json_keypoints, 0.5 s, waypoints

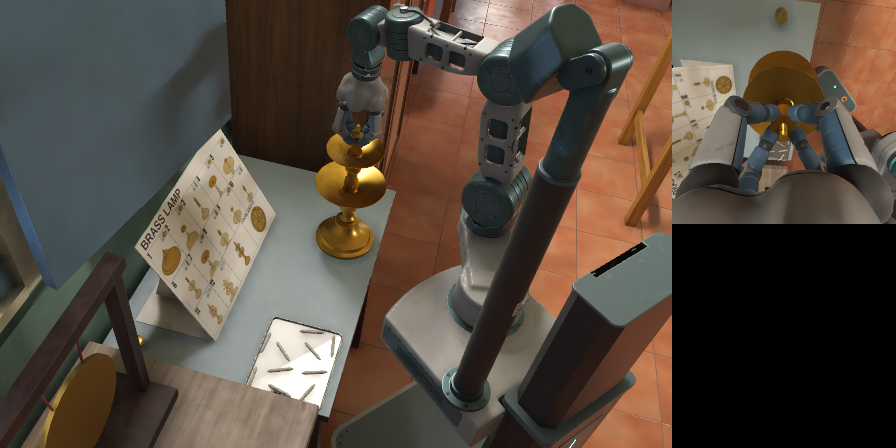R 499 24 339, 0 0 -100, -100 -3 0, 20, tips 0 -20 155, 19 0 155, 0 19 155, -20 0 156. Base. Camera -376 748 1217, 55 -43 -72, -56 -83 7
{"arm": {"points": [499.1, 24.5, 458.5, 519.3, 25.1, 338.6, 479.3, 23.8, 338.5], "thumb": [0.0, -20.1, 155.3], "index": [18.9, 0.0, 155.4], "middle": [0.0, 18.9, 155.4], "ring": [-20.0, 0.0, 155.8]}, "base": [0.0, 0.0, 0.000]}

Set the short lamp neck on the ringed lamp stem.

{"arm": {"points": [499.2, 24.3, 448.5, 511.8, 24.8, 328.6, 486.9, 24.2, 328.5], "thumb": [0.0, 0.7, 143.4], "index": [-14.1, -1.0, 132.4], "middle": [-1.0, -14.1, 132.4], "ring": [14.0, -1.0, 133.7]}, "base": [1.0, 0.0, -0.001]}
